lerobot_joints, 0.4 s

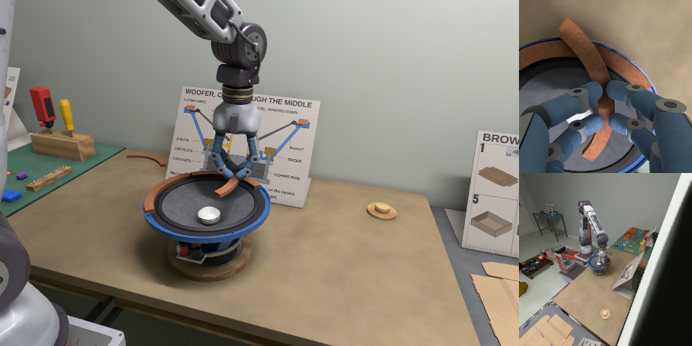R joints 28 12 114 1 54 49, 708 -210 178, 0 1 -100, 21 -98 -1, 3, tips 18 -10 145, 18 9 146, -18 11 145, -18 -10 145. Torso joints 330. Base. Camera 108 -412 488, 87 22 -45, 26 -96 5
{"j1.pos": 28.1, "j2.pos": 11.8, "j3.pos": 114.1, "j4.pos": 1.0, "j5.pos": 54.3, "j6.pos": 48.9, "grip.pos": 2, "thumb_x.pos": 17.9, "thumb_y.pos": -10.0, "thumb_z.pos": 145.1, "index_x.pos": 18.4, "index_y.pos": 8.8, "index_z.pos": 145.6, "middle_x.pos": -18.4, "middle_y.pos": 10.5, "middle_z.pos": 145.4, "ring_x.pos": -18.4, "ring_y.pos": -10.0, "ring_z.pos": 145.5, "t1.pos": 330.0, "forward.pos": 0.0, "left.pos": 0.0, "turn_left.pos": 0.0}

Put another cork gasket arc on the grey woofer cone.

{"j1.pos": 35.3, "j2.pos": 11.9, "j3.pos": 113.9, "j4.pos": 0.5, "j5.pos": 54.4, "j6.pos": 51.3, "grip.pos": 0, "thumb_x.pos": 18.0, "thumb_y.pos": -4.3, "thumb_z.pos": 142.7, "index_x.pos": 18.4, "index_y.pos": -1.5, "index_z.pos": 141.1, "middle_x.pos": -18.4, "middle_y.pos": 1.1, "middle_z.pos": 141.7, "ring_x.pos": -18.4, "ring_y.pos": 0.4, "ring_z.pos": 140.9, "t1.pos": 330.0, "forward.pos": 0.0, "left.pos": 0.2, "turn_left.pos": 0.0}
